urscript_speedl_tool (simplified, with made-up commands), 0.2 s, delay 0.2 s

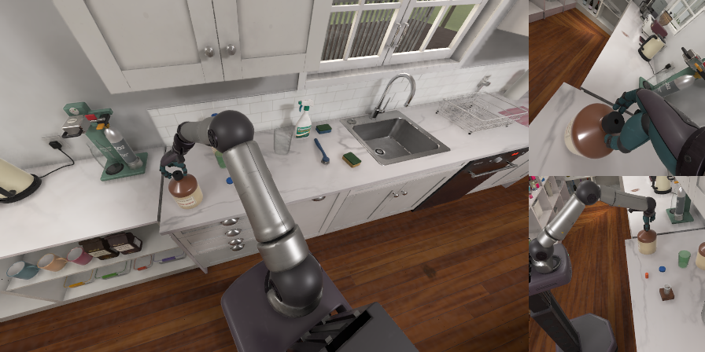R -387 639 550, 1 100 1, -99 1 -12, 50, tips 15 14 124, 23 79 125, 6 79 125, -10 40 66, -21 39 59. Base. Camera 834, 0 76 65, 100 0 0

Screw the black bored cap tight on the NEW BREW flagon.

speedl(in_tool([-0.002, -0.006, 0.007, 0.00, 0.00, 0.00]), a=5)
rq_move(135)
set_thumb([-0.001, 0.020, 0.000])
set_index([0.000, -0.021, 0.000])
set_middle([0.000, -0.020, 0.000])
set_ring([0.000, 0.000, 0.000])
set_little([0.000, 0.000, 0.000])
set_base([0.000, 0.000, 0.00])
